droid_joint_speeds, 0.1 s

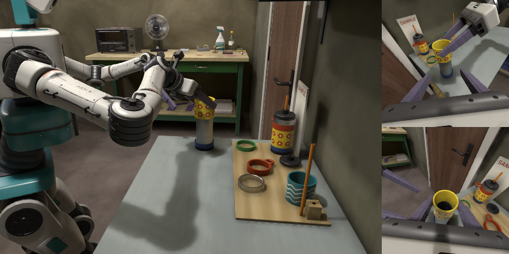R joints 63 56 -63 122 -140 64 51, 581 -183 179, 78 22 -59, 27 -96 0, 73. L joints 58 24 -55 90 -99 57 -24, 550 -74 152, 23 -80 -56, -96 -27 0, 95. Torso joints 350. Camera 75 -1028 489, 43 82 -38, 88 -47 -1

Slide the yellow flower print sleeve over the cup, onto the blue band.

[-0.36, -0.02, -0.11, -0.08, -0.44, -0.27, 0.13, 0.45, 0.00, 0.00, 0.00, 0.00, 0.00, 0.00, 0.00, 0.26, 0.000]
